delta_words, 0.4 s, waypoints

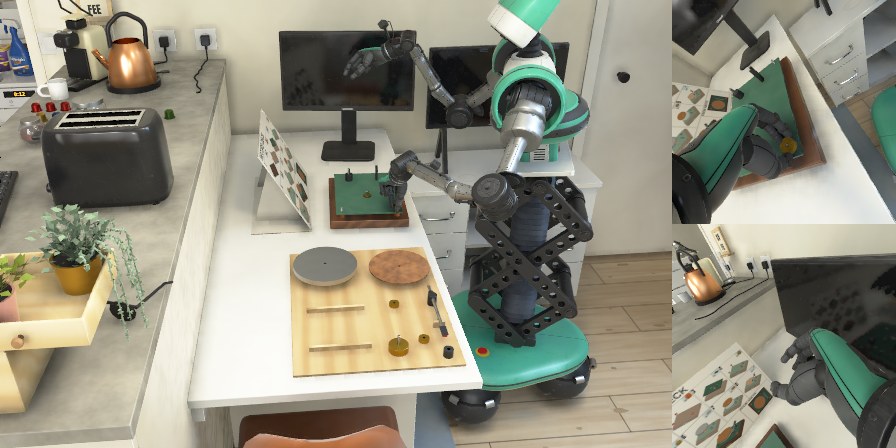R 36 653 2191, -68 64 -36, -47 -1 88, 20, tips 14 23 124, 15 71 126, 7 44 74, -10 40 66, -22 39 59. L 173 966 1817, -2 100 1, 19 1 -98, 17, tips 11 -32 123, 24 -66 125, 5 -62 125, -10 -43 56, -22 -42 51. Base. Camera 1034, -1 49 87, 100 2 0

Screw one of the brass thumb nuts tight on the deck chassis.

R right 1 up 1 tipaway 0 open 1t500500500i500500500m500500500r500500499l500500499 L right 4 up 1 near 1 cw 19 close 17t503480493i498517495m500510495r500500500l500500500 B500500500
